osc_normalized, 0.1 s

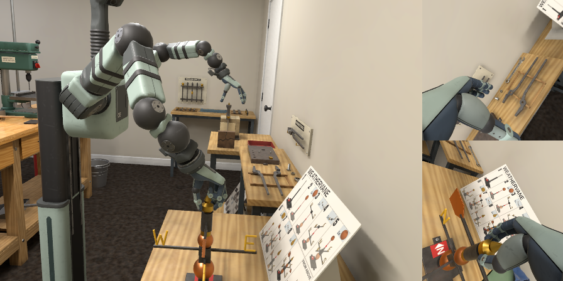R 476 -447 242, -2 1 -100, 91 42 -1, 22, tips 11 19 104, 20 54 105, 5 55 105, -9 34 50. L 542 333 413, -1 0 -100, -98 17 1, 81, tips 13 10 103, 18 -89 104, 3 -89 105, -11 -90 102. Base. Camera 496 -1207 582, -3 97 -23, 100 4 5

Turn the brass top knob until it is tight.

[-0.002, -0.001, -0.002, -0.004, 0.006, -0.312, 0.83, 0.000, 0.009, -0.004, 0.000, 0.000, 0.000, 0.000, 0.000, 0.000, 0.000, 0.004, -0.008, 0.000, 0.000, 0.000, 0.000, 0.000, 0.000, -1.00, 0.000, 0.000, 0.000, 0.000, 0.000, 0.000, 0.000, 0.000, 0.000, 0.000, 0.000, 0.000, 0.000, 0.000, 0.000]
